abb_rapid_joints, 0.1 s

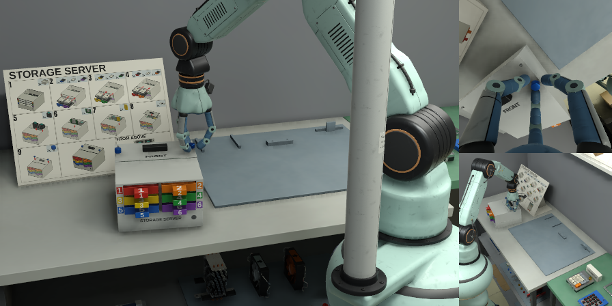R joints -8 33 93 0 50 -164, 531 80 143, -1 1 -100, -99 12 1, 22, tips 0 -19 147, 17 10 146, -17 10 146. Torso joints 317. Base. Camera -541 931 763, 67 -61 -43, -67 -75 2
MoveAbsJ [-8.4,33.3,92.7,-0.4,50.0,-164.2], vmax, fine, tool0;
g_MoveTo 22.5;
Set_thumb [0.0,-19.2,147.1];
Set_index [16.7,9.6,146.3];
Set_middle [-16.6,9.7,146.3];
Set_torso [317.3];
Set_base [0.0,0.0,0.0];

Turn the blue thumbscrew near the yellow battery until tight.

MoveAbsJ [-8.4,33.3,92.7,-0.4,50.0,-165.2], vmax, fine, tool0;
g_MoveTo 16.5;
Set_thumb [0.0,-13.2,146.1];
Set_index [12.7,7.6,146.2];
Set_middle [-12.6,7.7,146.3];
Set_base [0.1,-0.2,0.0];
